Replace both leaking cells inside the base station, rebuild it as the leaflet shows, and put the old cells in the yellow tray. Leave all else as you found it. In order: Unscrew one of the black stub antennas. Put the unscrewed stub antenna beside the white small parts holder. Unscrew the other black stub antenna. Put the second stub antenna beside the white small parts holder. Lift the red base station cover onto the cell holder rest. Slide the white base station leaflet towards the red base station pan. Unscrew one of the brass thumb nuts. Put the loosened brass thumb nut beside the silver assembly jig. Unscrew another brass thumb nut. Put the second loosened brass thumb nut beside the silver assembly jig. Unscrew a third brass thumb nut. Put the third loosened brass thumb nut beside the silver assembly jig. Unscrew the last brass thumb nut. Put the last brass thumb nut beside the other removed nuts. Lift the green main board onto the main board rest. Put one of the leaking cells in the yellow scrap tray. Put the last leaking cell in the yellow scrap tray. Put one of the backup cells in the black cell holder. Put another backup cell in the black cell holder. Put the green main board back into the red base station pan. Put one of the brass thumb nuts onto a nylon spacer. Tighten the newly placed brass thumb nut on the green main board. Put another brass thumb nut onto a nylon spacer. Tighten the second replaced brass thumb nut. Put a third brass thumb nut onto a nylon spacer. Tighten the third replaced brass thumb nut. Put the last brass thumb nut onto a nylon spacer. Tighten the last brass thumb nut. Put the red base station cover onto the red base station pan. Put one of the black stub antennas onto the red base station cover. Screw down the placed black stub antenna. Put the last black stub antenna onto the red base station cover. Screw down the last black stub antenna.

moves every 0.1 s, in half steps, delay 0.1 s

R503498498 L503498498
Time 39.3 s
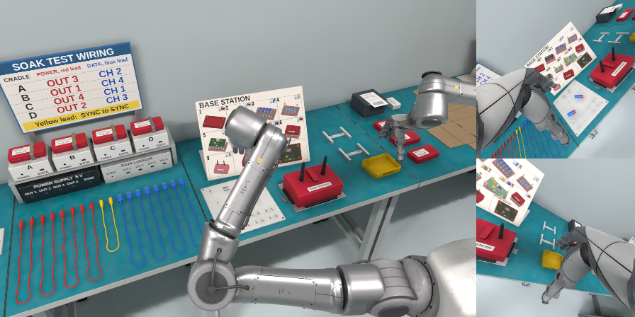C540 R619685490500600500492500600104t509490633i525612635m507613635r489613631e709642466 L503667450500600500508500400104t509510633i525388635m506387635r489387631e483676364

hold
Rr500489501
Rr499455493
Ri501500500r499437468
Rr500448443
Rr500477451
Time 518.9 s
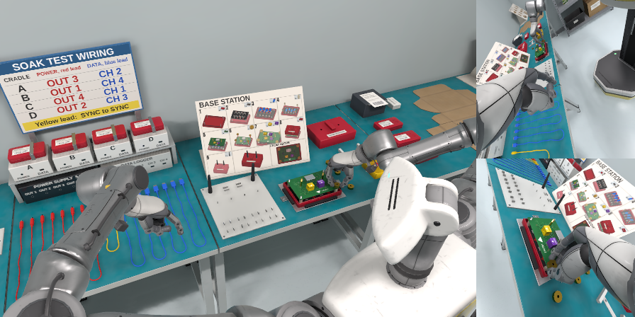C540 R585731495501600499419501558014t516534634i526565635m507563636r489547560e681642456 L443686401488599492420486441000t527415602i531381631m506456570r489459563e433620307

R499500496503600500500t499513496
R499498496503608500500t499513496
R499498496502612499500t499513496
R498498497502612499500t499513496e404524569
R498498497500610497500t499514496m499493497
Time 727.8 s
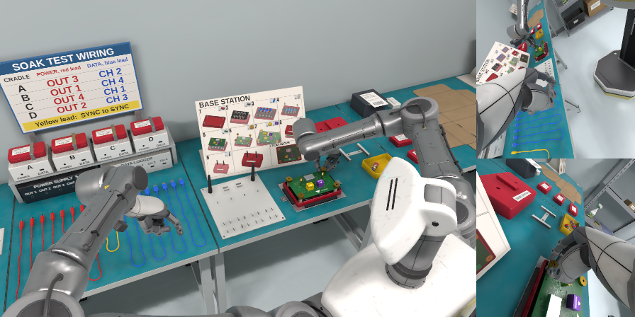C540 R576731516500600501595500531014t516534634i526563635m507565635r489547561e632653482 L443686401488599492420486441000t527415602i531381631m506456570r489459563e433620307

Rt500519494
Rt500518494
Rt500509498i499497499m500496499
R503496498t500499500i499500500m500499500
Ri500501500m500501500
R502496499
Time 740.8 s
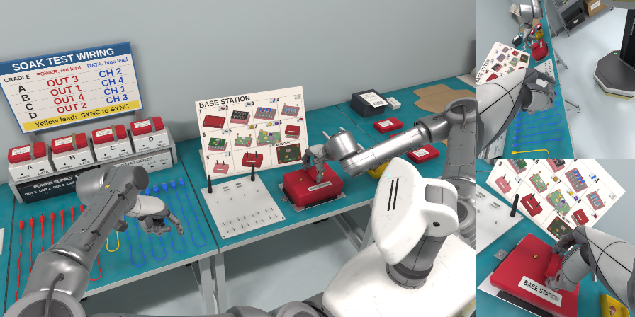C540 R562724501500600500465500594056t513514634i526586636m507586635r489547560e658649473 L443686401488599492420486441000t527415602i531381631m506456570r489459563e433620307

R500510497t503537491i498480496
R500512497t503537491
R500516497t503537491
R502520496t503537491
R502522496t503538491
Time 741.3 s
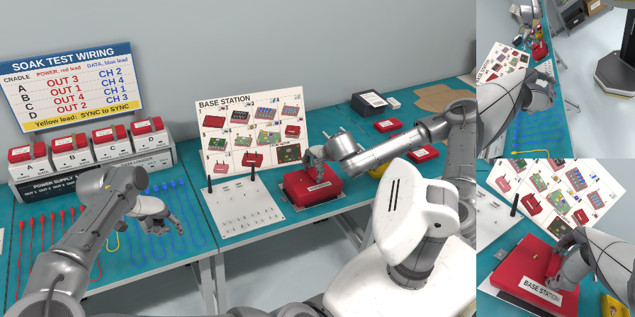C540 R562724501499600500465499594056t513514634i526585635m507586635r489547560e658649473 L443686401488599492420486441000t527415602i531381631m506456570r489459563e433620307

Rt503538491
R502516496t503538491i498481497
R502510496t503538491
R502506496t503538491
R502500496t503538491
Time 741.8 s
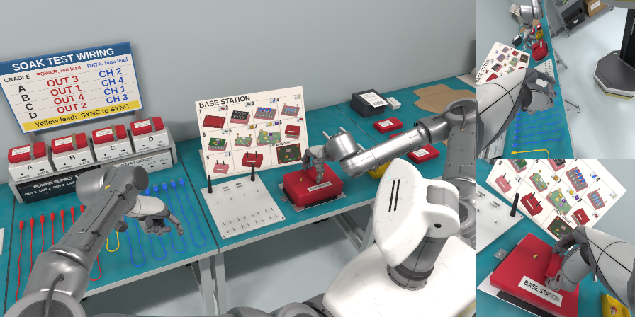C540 R562725501499600500465500594056t513514634i526585635m507586635r489547560e658649473 L443686401488599492420486441000t527415602i531381631m506456570r489459563e433620307

R502498496t503538491
Rt503537491
Rt503537491
Rt503537491
R500498497t503537491
Rt501519498i499490499m500491498
Rt500499500i500499500m500499500
Ri500501500m500501500
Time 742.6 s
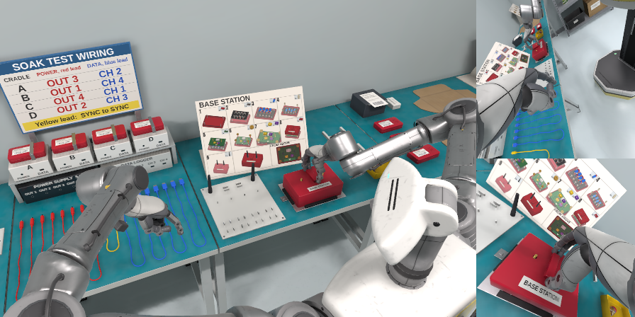C540 R562724501500600500465500593058t512513634i526586636m507587635r489547560e659649473 L443686401488599492420486441000t527415602i531381631m506456570r489459563e433620307

R500496497
Rt500500499i500501500
Rt500499500m500501500
R502486499t499496500i500504500m500504500
R503466498t499493500i500509500m500509500r500498505
R503456498t499493500i500510500m500510500
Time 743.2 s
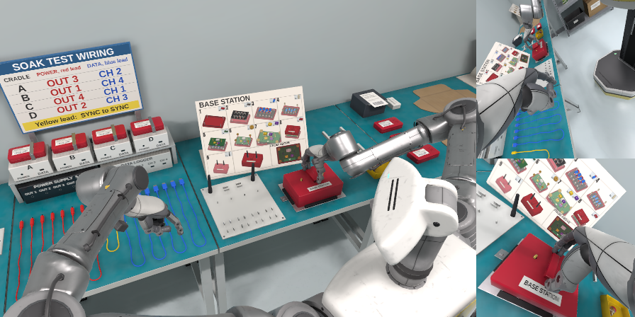C540 R562722501500600500464500593065t512509634i526591636m507591635r489547561e659648472 L443686401488599492420486441000t527415602i531381631m506456570r489459563e433620307

R500460497t499495500r500499506
R499474498i500502500m500502500r500499506
hold
Rr500499503
R502498499
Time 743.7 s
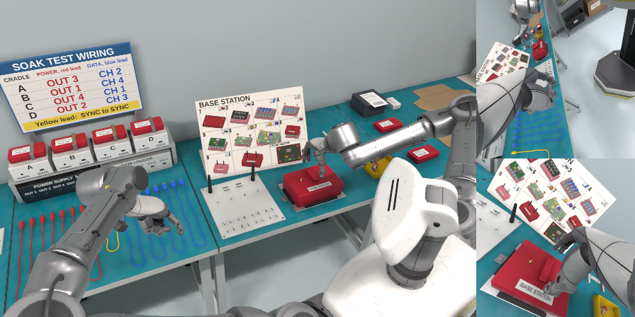C540 R562716501500600500464500593080t511503634i526599636m507599635r489544570e660645471 L443686401488599492420486441000t527415602i531381631m506456570r489459563e433620307

hold
Rr500500501
hold
R488496501t501504500i500498500m500497500
R465492507t501508500i500494500m500493500e461496518
R436486512500498500500t502510501i500491500m500490500
R411482519t502511501i500490500m500489500
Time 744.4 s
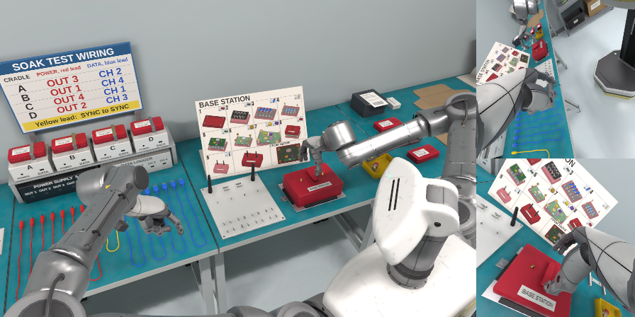C540 R558715502499600500464500593070t512508634i526594636m507594635r489544571e657645473 L443686401488599492420486441000t527415602i531381631m506456570r489459563e433620307

R395482521500486500500t502511500i500490500m500489500
R388482521501466502500t501509500i500490500m500490500
R392486520501442502500t501508500i500489500m500490500e429500517
R403492519501420502500t501509500i500489500m500489500e445494510
R415496518501410502500t502510500m500494500
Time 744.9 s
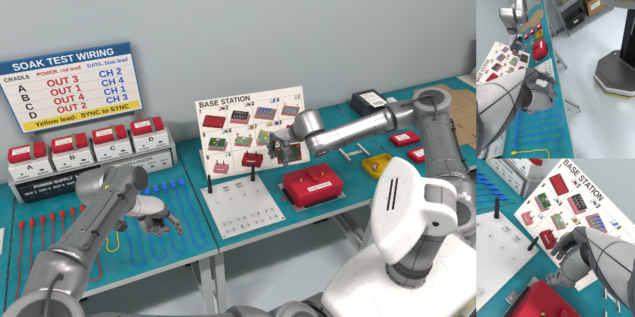C540 R528711508501600499432502573035t514524634i526576636m507575636r489544571e633644480 L443686401488599492420486441000t527415602i531381631m506456570r489459563e433620307

R427498516502410503500t501504500i500494500m500494500
R434502516501416504500t501504500i500495500
R441510515501424504500t500502499i500497499m500498499
R453520511501438504500t501513497i499493498m499494498r500500498
R475528504500466503500t500501500i500499500m500499500r500499500
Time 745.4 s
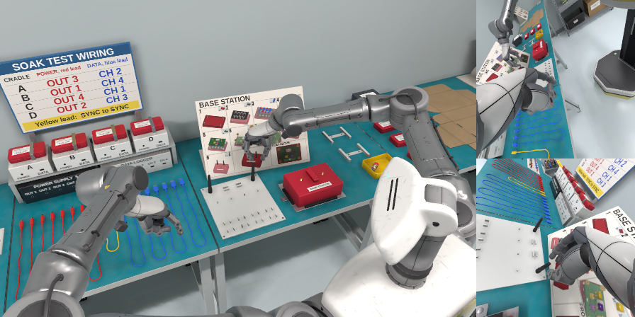C540 R511714512500600500401500511017t516534633i526567635m507568635r489544571e617647482 L443686401488599492420486441000t527415602i531381631m506456570r489459563e433620307

R496524501t500504499i500498499m500498499
R504512499t499496502i500503501m500502501r500500501
hold
Rt499497501
hold
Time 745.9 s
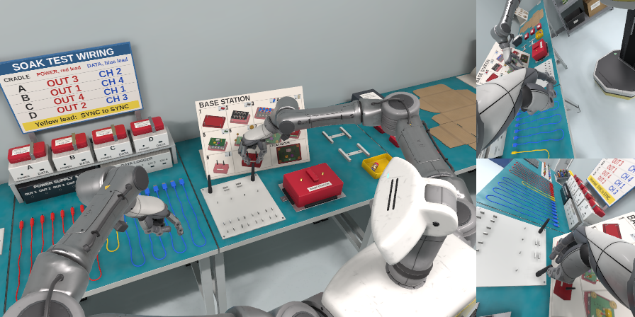C540 R510717513500600499400500506019t516533635i525568636m507568635r489543571e616649482 L443686401488599492420486441000t527415602i531381631m506456570r489459563e433620307

hold
hold
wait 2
R503518498
R502538499
R503548500
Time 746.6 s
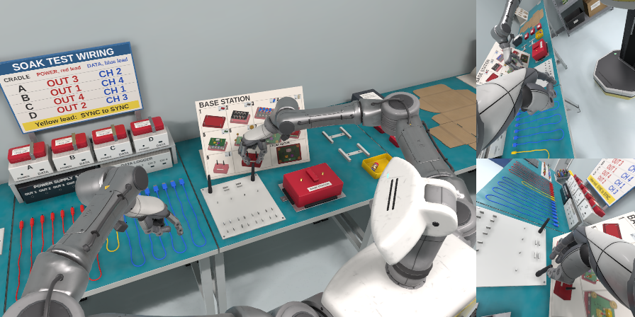C540 R510720513500600499400500506019t516533634i525568636m507568635r489543571e616652483 L443686401488599492420486441000t527415602i531381631m506456570r489459563e433620307

R503542500503500500500
R503536498e493516501
R502530496e488516501
R502526499e490514500
R503526500
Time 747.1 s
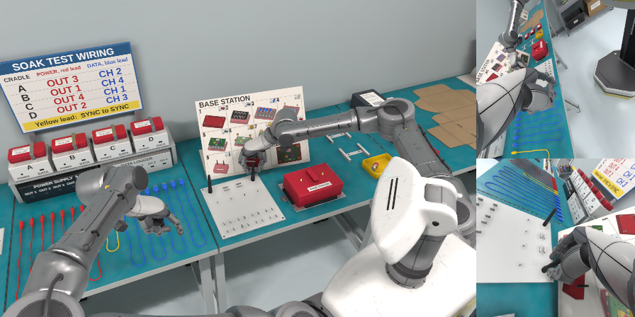C540 R510730513500600501400500506019t516533634i525568636m507568635r489543571e614656483 L443686401488599492420486441000t527415602i531381631m506456570r489459563e433620307

R503524500
R503526498
R503526498
R502522499
R502512499
